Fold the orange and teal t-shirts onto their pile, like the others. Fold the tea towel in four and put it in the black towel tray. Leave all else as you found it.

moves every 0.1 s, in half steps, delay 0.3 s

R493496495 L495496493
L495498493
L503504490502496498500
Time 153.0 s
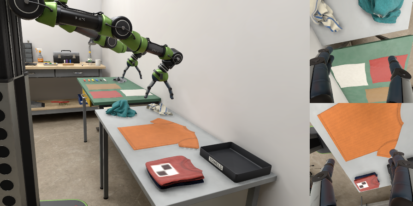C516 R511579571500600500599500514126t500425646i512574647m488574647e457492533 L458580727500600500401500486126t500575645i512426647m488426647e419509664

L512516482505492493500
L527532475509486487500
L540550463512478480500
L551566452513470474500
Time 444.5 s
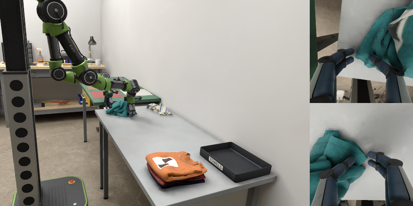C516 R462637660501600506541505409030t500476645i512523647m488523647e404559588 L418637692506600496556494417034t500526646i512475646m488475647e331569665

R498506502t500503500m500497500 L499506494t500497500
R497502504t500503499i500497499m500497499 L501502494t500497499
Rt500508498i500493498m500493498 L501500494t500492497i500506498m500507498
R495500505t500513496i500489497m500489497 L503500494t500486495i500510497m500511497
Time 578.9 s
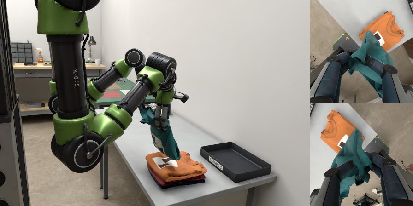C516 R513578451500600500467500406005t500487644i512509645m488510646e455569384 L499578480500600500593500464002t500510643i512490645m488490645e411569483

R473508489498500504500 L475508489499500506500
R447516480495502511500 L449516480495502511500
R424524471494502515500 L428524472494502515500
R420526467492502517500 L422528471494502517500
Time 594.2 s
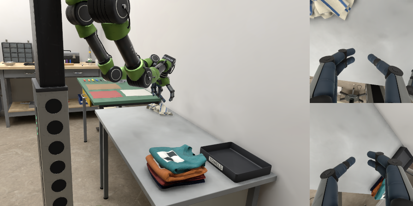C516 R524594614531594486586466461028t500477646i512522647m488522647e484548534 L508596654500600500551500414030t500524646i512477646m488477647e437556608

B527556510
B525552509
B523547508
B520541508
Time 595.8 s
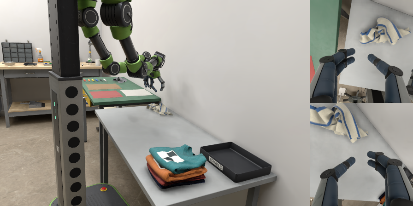C516 R512594680532594488588466467028t500477646i512522647m488522647e476548602 L493596720500600500557500418030t500524646i512477646m488477647e424557673

hold
hold
hold
R500504498e502502504 L500504498e502504504
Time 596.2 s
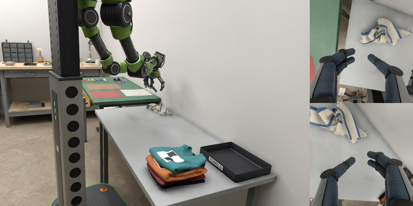C516 R512594681532594488588466467028t500477646i512522647m488522647e476548603 L493596720500600500557500418030t500524646i512477646m488477647e424556673

R500518498e502516504 L500518498e502518504
R500538498e502534504 L500538498e502536502
R500556498e502550502 L500556498e502550502
R500570496e502558500 L500570498e500558500
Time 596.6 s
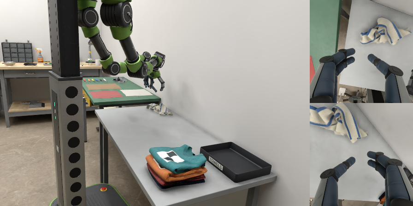C516 R512594681532594488588466467028t500477646i512522647m488522647e477548603 L493597720500600500557500418030t500524646i512477646m488477647e424557673

R500568496e502558502 L500566496e502558502
R500562496e502556502 L500562496e502558502
R500554496e502556502 L500554496e502556502
R498544498e502554504 L498544498e504556503
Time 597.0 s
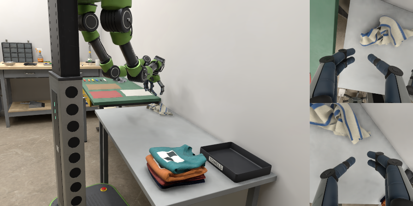C516 R512603681532594488588466467028t500477646i512522647m488522647e477554603 L493605720500600500557500418030t500524646i512477646m488477647e424563673

Re502540504 Le504540503
hold
R500502498 L500502498
hold
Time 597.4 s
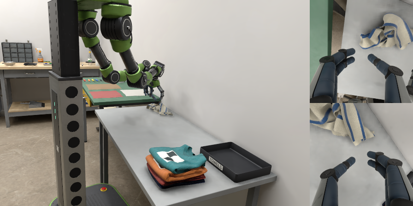C516 R512611681532594488588466467028t500477646i512522647m488522647e476563602 L493614720500600500557500418030t500524646i512477646m488477647e424572673

hold
R506516503511492505500t500502499i500498499m500499499 L500512514498506498500t500504500i500496500m500496500
R514530512522482512500t500501500m500498500 L502526532494514497500t500507500i500493500m500493500
R520544518532476516500t500501500i500499500m500499500 L502538550491520495500
R523550521536472518500 L505542556489522493500
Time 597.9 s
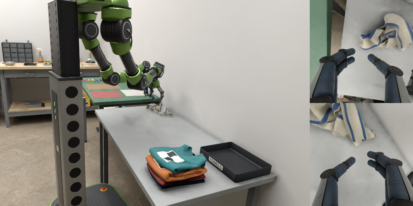C516 R512612681532594488588466467028t500477646i512522647m488522647e477566603 L493615720500600500557500418030t500524646i512477646m488477647e424575673

R525552521536472518500 L505544558489524493500
R523552521536472518500 L502544554489522493500
R518552516526478513500 L501548538493516495500
R513552510 L498552520
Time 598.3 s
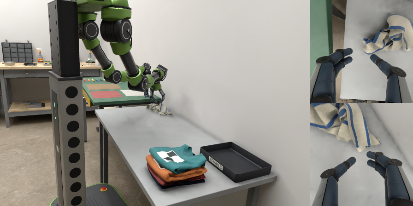C516 R514618684526597503593476472025t500478646i512521647m488521647e479568600 L494620726502600496549495413043t500531646i512471646m488471647e427571679

R508546503506494503500 L500550500
R504540500 L504542485
R504532498 L507536477
R502528498 L509532473
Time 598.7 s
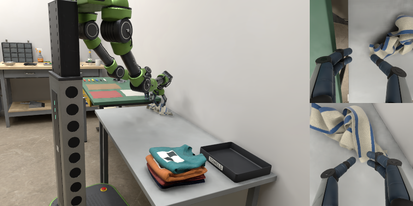C516 R517626688517596520597487482025t500478646i512521647m488521647e482568598 L494627733504599490541490409044t500531646i512470646m488470647e431564687

R502522498 L511530473
R500520498 L509528473
R498514496 L507522477
R498510498 L506516481
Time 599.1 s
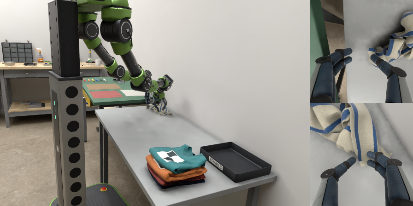C516 R518632688516596521598488482025t500478646i512521647m488521647e483567598 L495634731504599491540490409044t500531646i512470646m488470647e431564687

R498506496 L504510485
R500506496 L505508487
hold
hold
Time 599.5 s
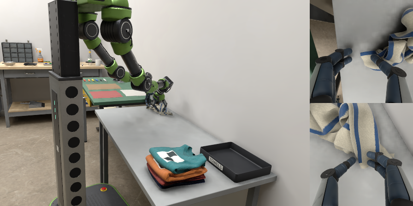C516 R518635688516596521598488482025t500478646i512521647m488521647e483567598 L497638728504599491540490409044t500531646i512470646m488470647e432565685

hold
R500498498
hold
hold
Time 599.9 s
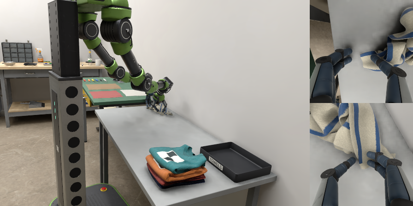C516 R518636688516596521598488482025t500478646i512521647m488521647e483567599 L497639727504599491540490409044t500531646i512470646m488470647e432565685

R502496498502500502500t500502499i500498499m500498499 L499500494t500497500i500501500m500502500
R504496498502500504500t500506498i500495499m500496499 L499502492t500494498i500504499m500504499
R506496497503500506500t500501500i500499500m500499500 L501502490t500490497i500508498m500508498
R505496495501500506500t500503499i500497499m500497499 L501502490t500491498m500508499
R503496496501500506500t500501501i500498501m500498501 L501500490t500491498i500508499m500508499
R503496496501500506500t500501500i500498500m500499500 L501498490t500495499i500505500
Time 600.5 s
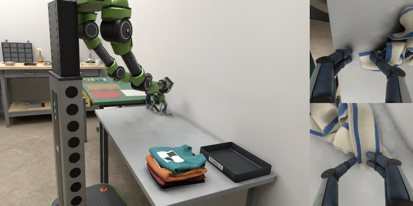C516 R519636688515596522598489482019t500482644i512518646m488519646e483567599 L497639727504600491540490409037t500527645i512473646m488472646e432565684

R505498495501500508500t500506498i500495499m500496499 L501498490t500494498i500506499m500506499
R505496495t500502500i500497500m500497500 L501498490t500496500i500504500m500504500
R505496495t500502501i500496500m500497500 L503498492498500500500t500504503i500499502m500499502
R505496495t500501502i500497501m500497501 L503498492t500504503i500498502
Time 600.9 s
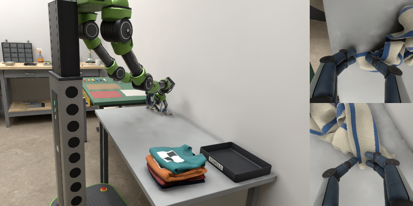C516 R519636688512597522598492482017t500483645i512516646m488517646e485566599 L498640725504599491540490409019t500517642i512481645m488481645e432566684

R506498497t500503501i500496501m500496501 L503498492t500497500i500503500m500503500
R506498497t500504500i500496500m500496500 L501500490t500494498i500505499m500505499
Rt500505500i500494500m500495500 L501500490498500498500t500491497i500507498m500508498
Rt500505500i500494500m500495500 L501498490t500492497i500507498m500507498
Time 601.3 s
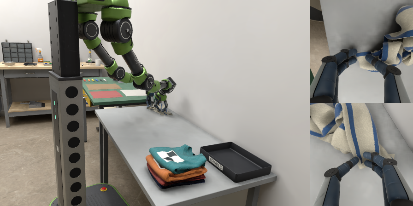C516 R520635688510597523598494482009t500486645i512512647m488513646e486565599 L498640725504599490540489409019t500518644i512482646m488482646e432566683

Rt500505500i500495500m500495500 L501496492496500497500t500493498i500506498m500506498
R500498496t500505500i500494500m500495500 L501496492i500505499m500505499
Rt500505500i500494500m500495500 L503496492t500497500
Rt500506500i500495499m500494500 L503498492t500498500i500503500m500503500
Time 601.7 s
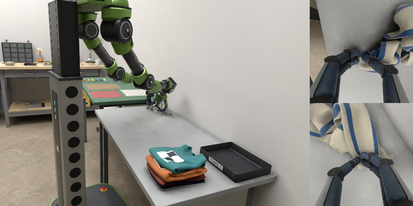C516 R521635688510597523598494482000t500491646i512506647m488508647e487565600 L499640723505599489540488409002t500508641i512489644m488490644e432566683

Rt500506497i500494497m500496498 Lt500497500i500503500m500503500
Rt500512494i500489495m500491496 L501498494502500502500
Rt500516492i500485493m500487494 Lt500497499i500503499m500503499
Rt500516492 Lt500496499i500504499m500504499
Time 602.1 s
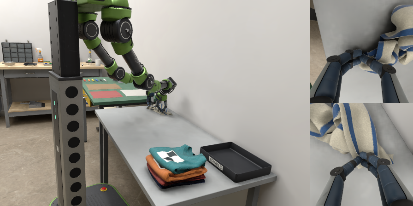C516 R521635688510597523598494482000t500493647i512505649m488505648e487565600 L499640723506599488540486409000t500505641i512493643m488493643e432566683

Rt500516492
hold
Lt500496499i500504499m500504499
hold
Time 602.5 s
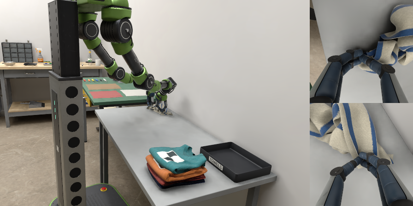C516 R521635687510597523598494482000t500494646i512503648m488504647e487565600 L499640722505599488540487409000t500503642i512495644m488495644e432567683

Lt500495498
Li500505498m500505498
hold
hold
hold
hold
L499496494
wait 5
R500490498 L498490498
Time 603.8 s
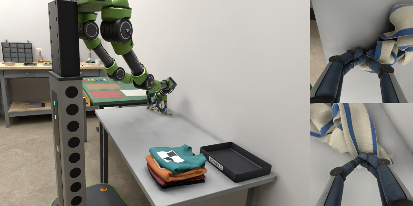C516 R521635688510597523598494482000t500494646i512503648m488504647e487565600 L499640722505599488540487409000t500503642i512495644m488495644e432567682

R500482498 L498482500
R500474496 L498474500
R498472496 L498472502
R498472496 L496470500t500495498
R500472498 L496472500t500504503i500498502m500499502
R500480498 L498478500t500502503i500500502m500500502
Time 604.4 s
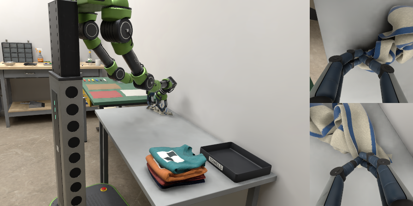C516 R521634688510597523598494482000t500494646i512503648m488504647e487565599 L499638722505599488540487409000t500503642i512495644m488495644e431567682

Li500501502m500501502
Lt500499499i500502499m500502499
Lt500493497i500506497m500507497
Lt500490495i500508496m500508496
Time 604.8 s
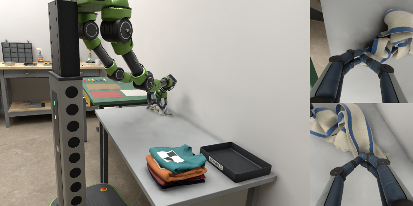C516 R521630688510597523598494482000t500494646i512503648m488504647e486566599 L499634723505599489540487409000t500505644i512494646m488494646e431568682

Lt500497499i500502499m500503499
Lt500500501i500501500m500501500
L498498498502500500500i500500501
L496496498506500503500t500504501i500497501m500497500
L496496500511500505500t500508500i500493500m500493500
L494496501515500506500t500510501i500492500m500491500
L494496501515502504500t500506500i500495500m500494500
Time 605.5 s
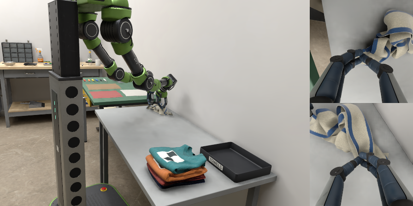C516 R521629688510597523598494482000t500494646i512503648m488504647e486566599 L499633723505599488540487409000t500504645i512495646m488495646e431568682

L494496503t500510500i500490500m500490500
L497496504t500508500
L497498504502500502500
L497498504t500505500i500495500m500495500
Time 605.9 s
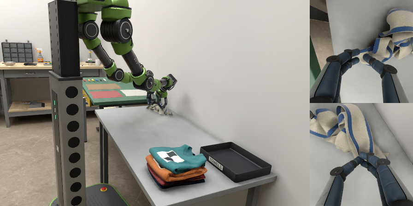C516 R521629688510597523598494482000t500494646i512503648m488504647e486566599 L498633724502600495540494409008t500513645i512488646m488488646e430569680

L497498504t500506500i500494500m500494500
L496500502
hold
L498500500
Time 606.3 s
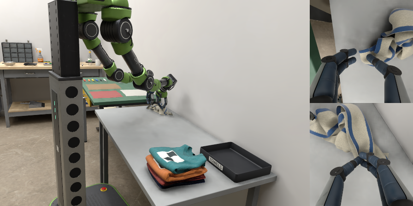C516 R521629688510597523598494482000t500494646i512503648m488504647e486566599 L498633725501600497540497408024t500521645i512480646m488480646e430569680

hold
hold
hold
L495506495500498500500t500499500i500501500m500501500
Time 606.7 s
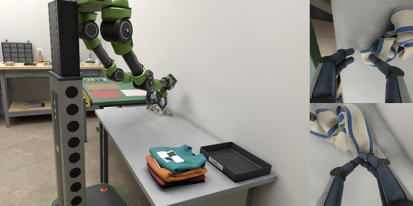C516 R521629688510597523598494482000t500494646i512503648m488504647e486566599 L497633725501600497540497408034t500526645i512475646m488475646e430569680

L493516491502496500500t500497500i500502500m500502500
L490524487502494500500t500500501i500499500m500499500
L490526487502494502500t500500501i500500501m500500501
L493524489t500501500
L497520490i500501500
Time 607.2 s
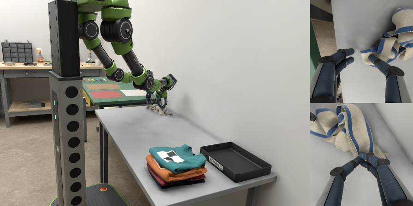C516 R521629688510597523598494482000t500494646i512503648m488504647e486566599 L497634725501600497541497409032t500525645i512476646m488476646e430569680

L499516494m500501500
L500514496
hold
hold
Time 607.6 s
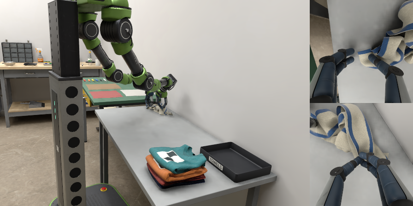C516 R521629688510597523598494482000t500494646i512503648m488504647e486566599 L496638724501600498543498410033t500525646i512476647m488476647e429571678

hold
hold
L499504494500494498500t500498500i500502500m500502500
L499502492498490498500t500495499i500504499m500505499
